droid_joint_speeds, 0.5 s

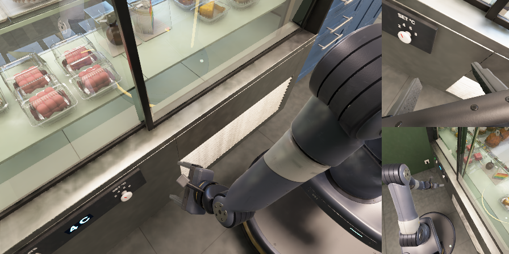R joints 22 50 104 83 -42 109, 438 -313 600, 12 -77 -63, -73 -50 47, 88. Torso joints 243. Camera 556 -81 1235, -34 -46 -82, -77 64 -3

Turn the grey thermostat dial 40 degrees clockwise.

[-0.27, 0.74, -0.75, -0.02, -0.78, 0.25, 0.40, 0.000]
